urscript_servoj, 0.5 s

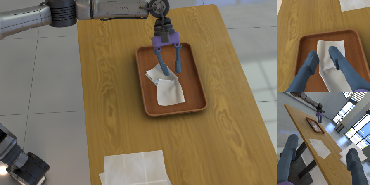R joints 24 31 -6 112 -67 75 -72, 440 -140 1023, 4 100 -7, 92 -1 40, 100. L joints 18 66 3 55 -74 78 -75, 493 655 856, 60 -47 -65, -61 -79 0, 23. Torso joints 162. Camera 787 62 1769, -31 42 -85, 81 59 0
servoj([0.4247, 0.5416, -0.1051, 1.9543, -1.1707, 1.3080, -1.2540]) # right
rq_move(0) # right
servoj([0.3161, 1.1581, 0.0487, 0.9514, -1.2861, 1.3676, -1.3030]) # left
rq_move(197) # left
set_torso([0.162])

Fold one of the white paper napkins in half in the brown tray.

servoj([-0.2104, 1.1660, 0.4338, 1.1384, -1.2294, 1.1463, -1.1681]) # left
rq_move(179) # left
